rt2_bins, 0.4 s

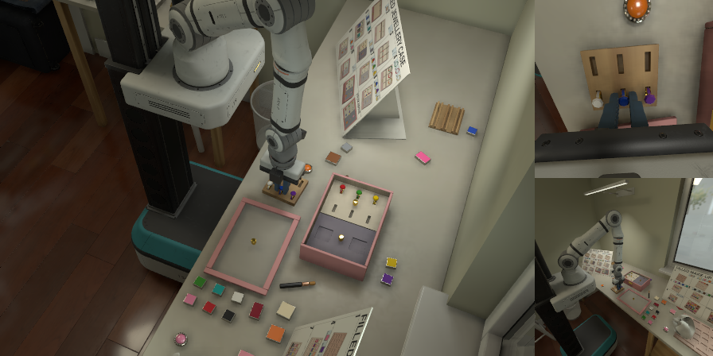R 357 -151 32, -1 1 -100, 100 -9 -1, 14. Base. Camera 677 -993 1279, -24 55 -80, 92 39 0

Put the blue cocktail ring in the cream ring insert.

0 135 127 172 128 128 129 241 128 128 128
